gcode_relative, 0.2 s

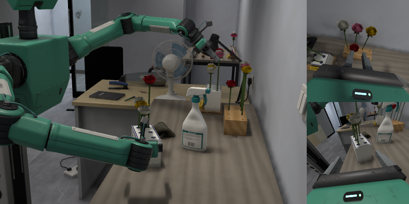R 602 -224 138, -24 94 -25, 97 25 2, 110. L 779 433 332, 73 9 -68, 12 -99 0, 26. Base. Camera 931 -1322 630, -24 93 -29, 97 26 1

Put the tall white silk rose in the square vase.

T2 G91 G1 X28.6 Y35.7 Z-7.2 A0.3 B-0.1 C-0.5 S26.1
